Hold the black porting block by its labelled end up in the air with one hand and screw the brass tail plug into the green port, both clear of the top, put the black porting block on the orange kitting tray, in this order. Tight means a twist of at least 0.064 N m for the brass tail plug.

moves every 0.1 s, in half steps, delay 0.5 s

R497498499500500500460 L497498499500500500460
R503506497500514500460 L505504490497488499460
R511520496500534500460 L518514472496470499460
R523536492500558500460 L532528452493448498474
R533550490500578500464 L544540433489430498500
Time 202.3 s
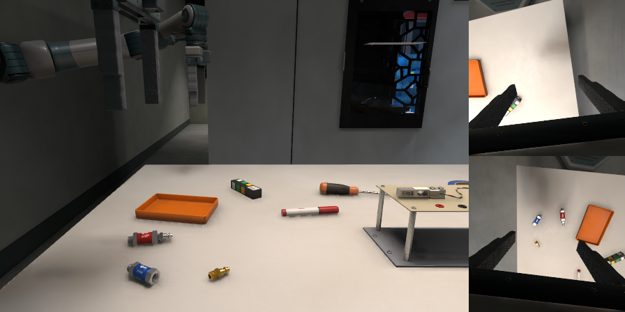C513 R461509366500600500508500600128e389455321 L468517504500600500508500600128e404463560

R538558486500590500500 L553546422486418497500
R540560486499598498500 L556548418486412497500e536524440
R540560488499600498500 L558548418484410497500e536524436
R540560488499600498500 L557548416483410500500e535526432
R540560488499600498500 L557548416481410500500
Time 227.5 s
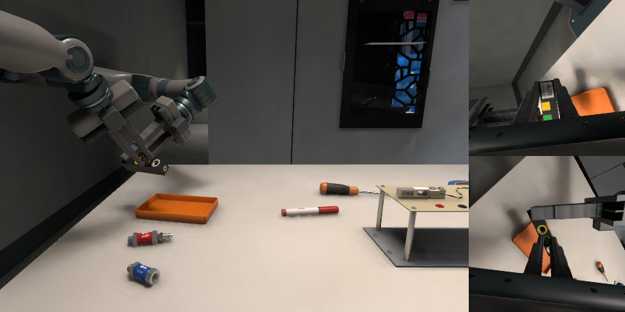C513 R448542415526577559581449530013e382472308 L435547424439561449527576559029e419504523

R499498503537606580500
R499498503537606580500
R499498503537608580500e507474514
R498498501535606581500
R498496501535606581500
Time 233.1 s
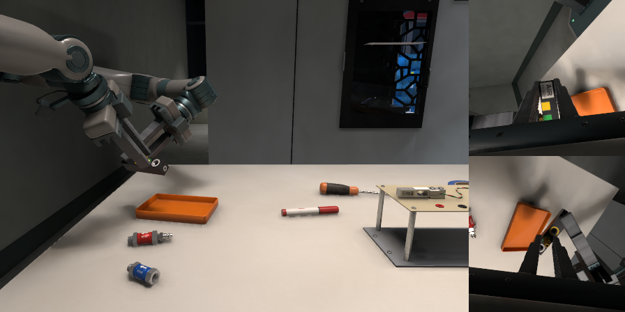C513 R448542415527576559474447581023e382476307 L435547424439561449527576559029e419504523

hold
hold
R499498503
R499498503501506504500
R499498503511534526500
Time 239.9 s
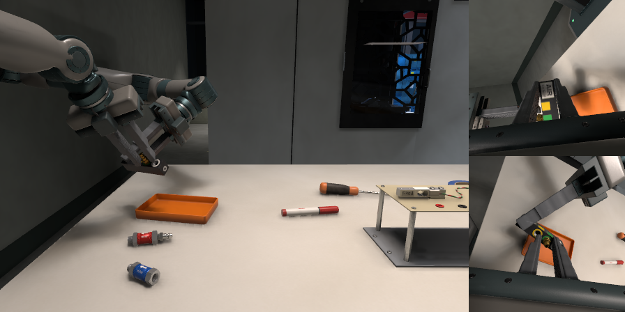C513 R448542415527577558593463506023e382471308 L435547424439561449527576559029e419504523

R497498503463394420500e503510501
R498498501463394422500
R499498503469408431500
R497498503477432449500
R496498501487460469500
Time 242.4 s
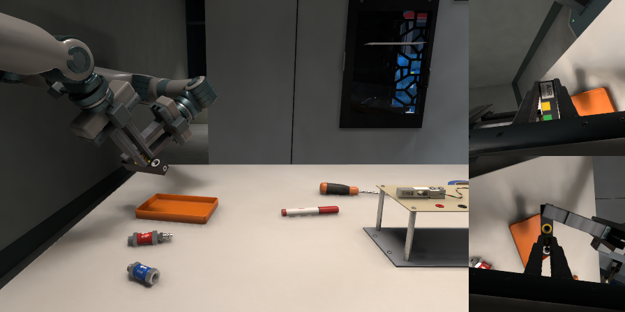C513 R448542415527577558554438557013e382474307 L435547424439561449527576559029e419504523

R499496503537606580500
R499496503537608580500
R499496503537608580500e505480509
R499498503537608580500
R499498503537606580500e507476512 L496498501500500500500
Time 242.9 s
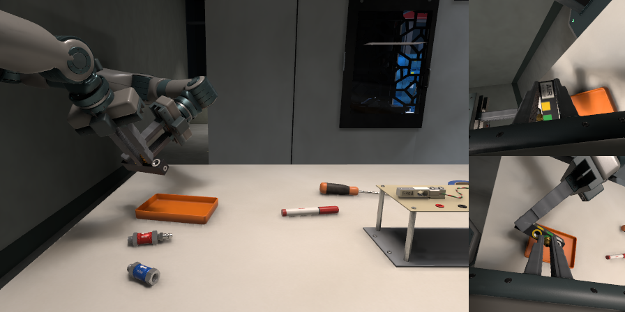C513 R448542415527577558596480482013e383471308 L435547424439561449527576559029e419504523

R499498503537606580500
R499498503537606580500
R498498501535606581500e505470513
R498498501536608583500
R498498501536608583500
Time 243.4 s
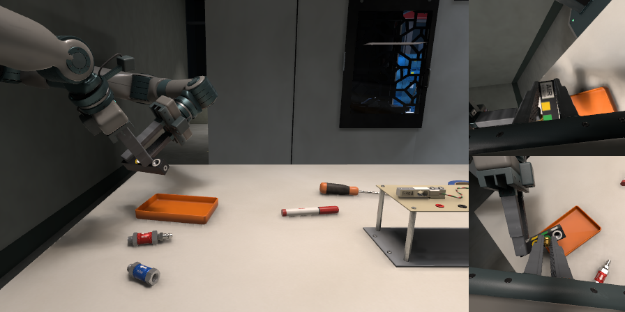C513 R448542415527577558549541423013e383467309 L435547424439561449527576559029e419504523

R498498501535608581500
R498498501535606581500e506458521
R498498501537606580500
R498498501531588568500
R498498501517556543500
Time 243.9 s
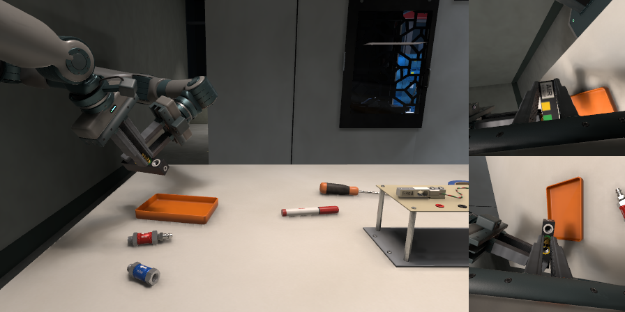C513 R448542416526577559456564437013e383460311 L435547424439561449526576559029e419504523

hold
R499498503502508506500
hold
hold
R498498501500502500519
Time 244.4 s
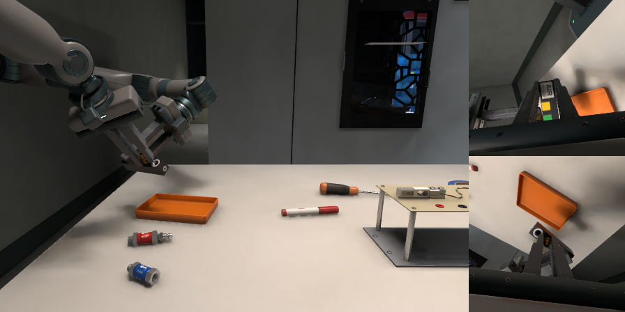C513 R448542415526576559405531503015e384452316 L435547424439560449526576559029e419504522

hold
hold
hold
R496496499
R491484493
R486468479
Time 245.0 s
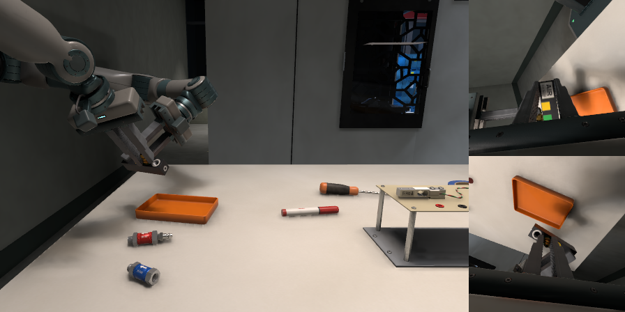C513 R448542415526577558404526509016e384450317 L435547424439561449527576559029e419504523

R480450467
R476438456 L498496501502500499500
R473426448 L508502499513498495500
R471422444 L519508500529494492500
R473428448 L532514499545492488500
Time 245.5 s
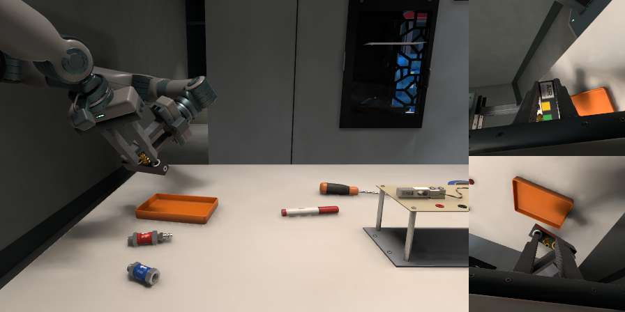C513 R448541415527577558404526510033e384449317 L435547424439561449527576559029e419504523

R476440458 L540516500556490484500
R484460472 L545518501563488481500
R490478484 L550516503567486478500e511426394
Re499506496 L550516503565482474500e505428390
L551516505563482473500e501438389
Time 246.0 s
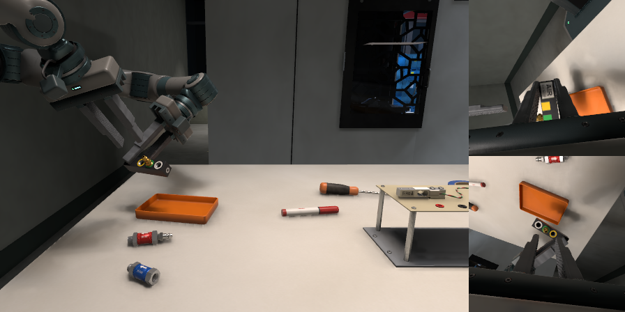C513 R443528405527577558404526510033e373447307 L437548424441567454527570566029e420502521

R496498501 L544524505554484474500e496462395
L537530504545486477500e491484405
R497496503 L525542504530490483500e493504428
Re504506501 L514548503517494489500
L506538504509498495500
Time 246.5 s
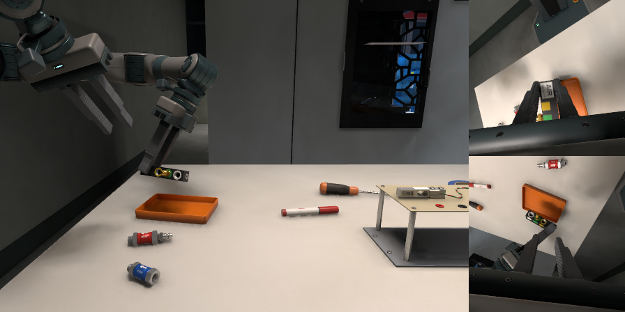C513 R441521399527577558404526510033e366446301 L447552423455588484525529592029e423488502

L499526504503500497500
L499508503
hold
hold
hold
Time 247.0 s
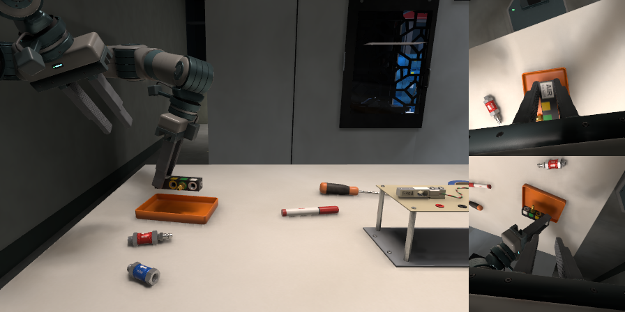C513 R441521399527577558404526510033e366445301 L453560424466594505519501598029e422484486

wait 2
L498510501
L497524499
L496538499e496524484
L496542499499500498500e498524484
L496538499e498522484
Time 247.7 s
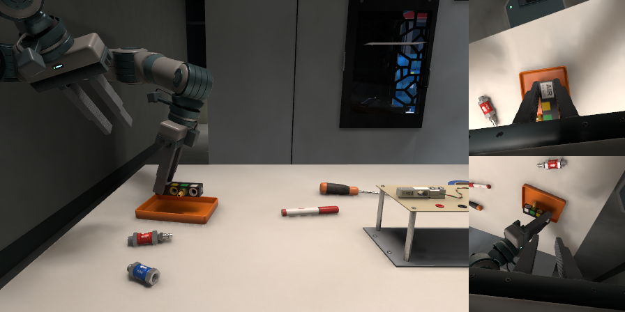C513 R441521399527577558404526510033e365446301 L453563424467594506520500598029e422486485

L497528499
L498516501
hold
hold
hold
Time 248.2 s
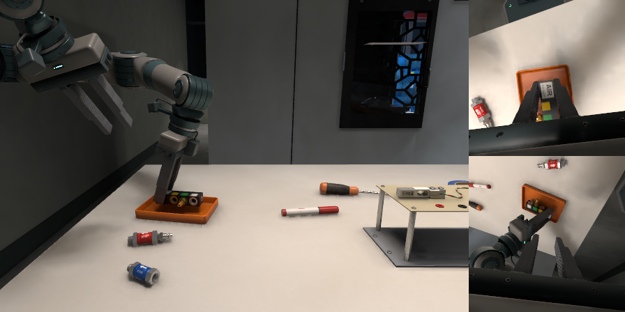C513 R441521399527577558404526510033e365446301 L453570423467594506520500598029e421489484

L497498503
hold
hold
hold
hold
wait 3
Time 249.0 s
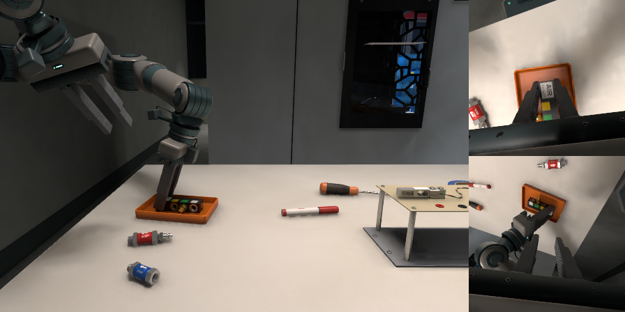C513 R441521399527577558404526510033e366446301 L453573423467594506520500598029e421491483

L497500503500500500516
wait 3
L501488502
L503470501
L504446501
L506426500
L505408502
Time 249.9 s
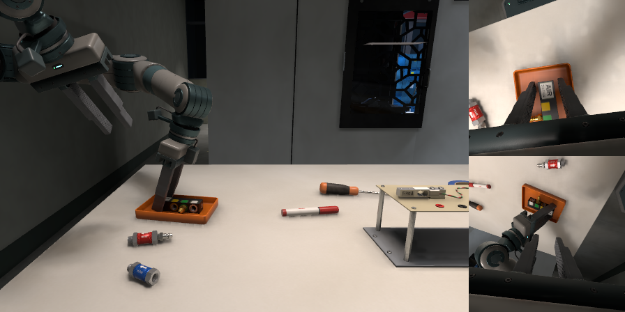C513 R441521399527577558404526510033e366446301 L453573423467594506520500598045e421492483

L504396501e497444492
L501398502e497444492
L499408503e497450491
L496430501e495462491
L497456503e497482491
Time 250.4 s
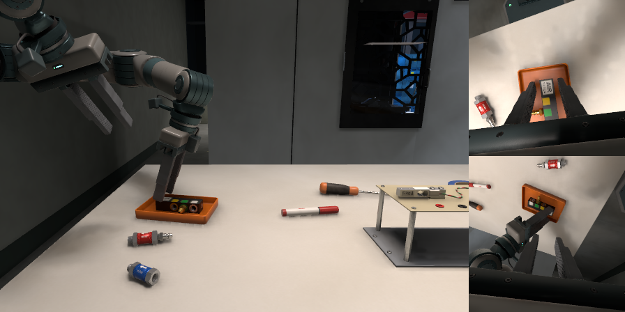C513 R441521399527577558404526510033e366446301 L455565423468594506520500598045e421488483

L497478503e497492491
L497490503500500500500e498498490
Le499504492
hold
hold
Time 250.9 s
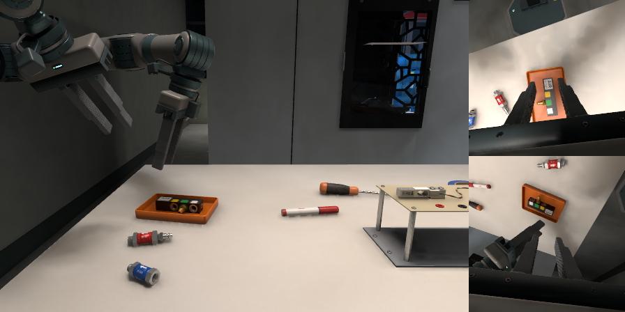C513 R441521399527577558404526510033e366446301 L455546423468594506520500598045e421477484

hold
hold
hold
hold
hold
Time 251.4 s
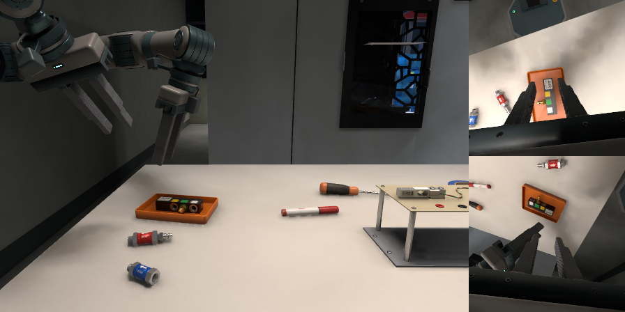C513 R441521399527577558404526510033e366446301 L455544423468594506520500598045e421475484

hold
hold
hold
hold
hold
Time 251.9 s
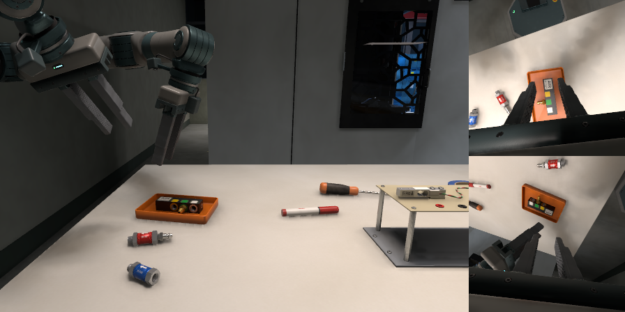C513 R441521399527577558404526510033e366446301 L455545423468594506520500598045e421475484

hold
hold
hold
hold
hold
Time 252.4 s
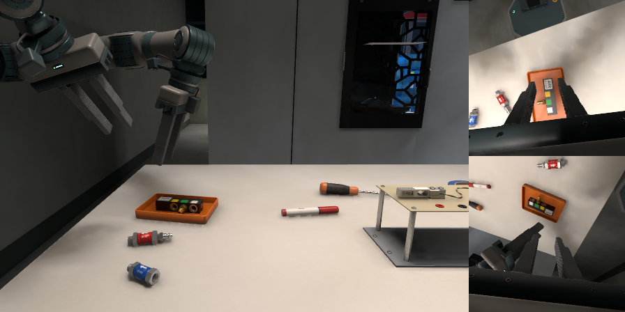C513 R441521399527577558404526510033e366446301 L455545423468594506520500598045e421475484

done
